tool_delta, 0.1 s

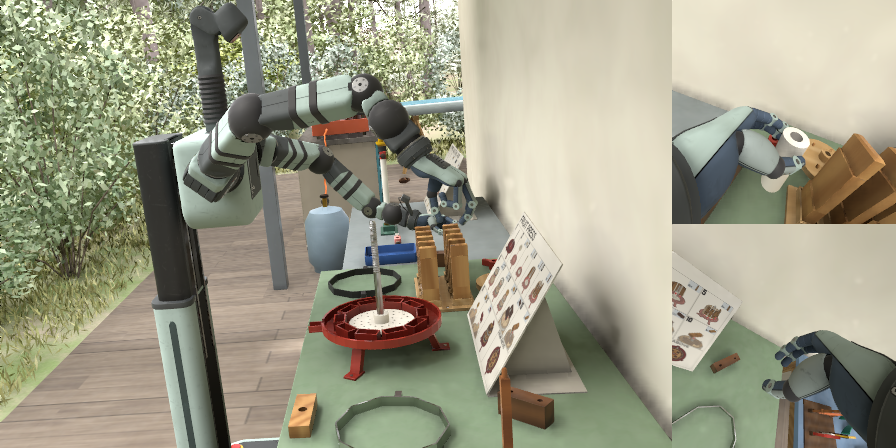R 173 299 1174, 1 100 1, 90 0 -44, 30, tips 13 18 105, 20 61 105, 5 61 105, -8 33 56. L 290 557 2004, 41 34 -85, -90 0 -44, 28, tips 12 -18 104, 20 -58 105, 5 -59 105, -8 -34 49. Base. Camera 686, -2 24 97, 99 10 0

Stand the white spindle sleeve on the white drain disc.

R500500500500500500499t500500500i500500500m500500500r500500500 L558504483494500502485t502480495i499509498m500509497r500500498 B500500500
